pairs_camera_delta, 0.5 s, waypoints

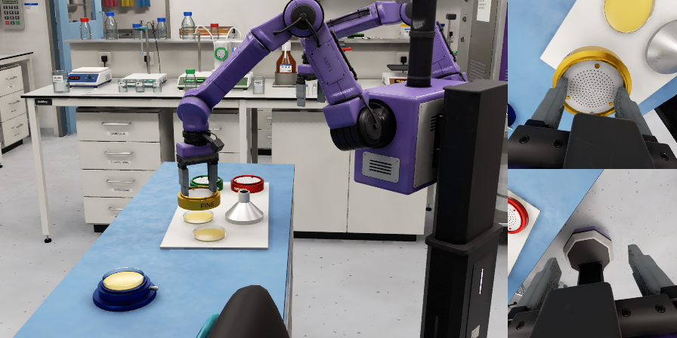R 192 -228 1959, 1 96 28, 70 -20 68, 94. L -139 50 1487, 1 96 29, 88 -15 45, 65. Camera 606, -1 -96 -28

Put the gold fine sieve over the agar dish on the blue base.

R: position x=+0 y=+0 z=+0 | L: position x=-56 y=+48 z=-118 rotation rx=-0.4 ry=-0.1 rz=+0.3 grip=+6
